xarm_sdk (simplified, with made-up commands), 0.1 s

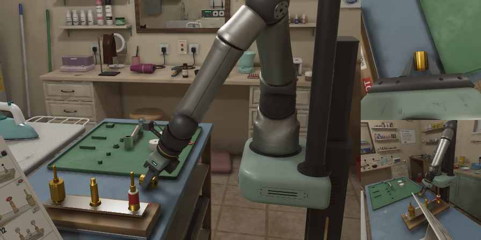R 390 240 23, 51 -12 -85, -22 -97 0, 35. Base. Camera 48 1176 538, 24 -92 -32, -97 -24 -3
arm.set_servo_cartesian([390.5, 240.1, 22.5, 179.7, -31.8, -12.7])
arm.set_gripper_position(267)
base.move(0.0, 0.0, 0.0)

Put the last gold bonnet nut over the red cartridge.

arm.set_servo_cartesian([389.8, 243.1, 41.3, 180.0, -31.0, -13.4])
arm.set_gripper_position(199)
base.move(0.0, 0.1, 0.0)
